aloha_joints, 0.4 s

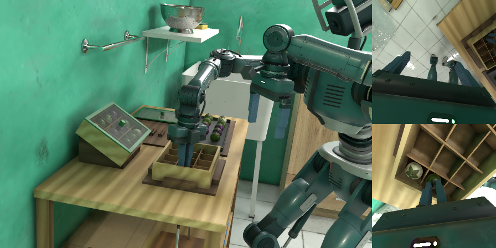R joints 92 9 -105 61 -81 77 -50, 560 -44 825, 0 1 -100, -98 -19 0, 12. L joints 111 45 -93 92 -74 101 -131, 476 223 1030, 0 0 -100, 0 -100 0, 110. Torso joints 316. Base. Camera 1053 1034 1318, -39 -87 -30, -92 38 9
[1.939, 0.777, -1.621, 1.614, -1.297, 1.766, -2.284, 1.00, 1.599, 0.164, -1.837, 1.073, -1.414, 1.351, -0.873, 0.11, 0.316, 0.000, 0.000, 0.000]

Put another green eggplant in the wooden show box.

[1.939, 0.777, -1.621, 1.615, -1.297, 1.766, -2.283, 1.00, 1.621, 0.184, -1.830, 1.105, -1.408, 1.367, -0.863, 0.13, 0.316, 0.000, 0.000, 0.000]
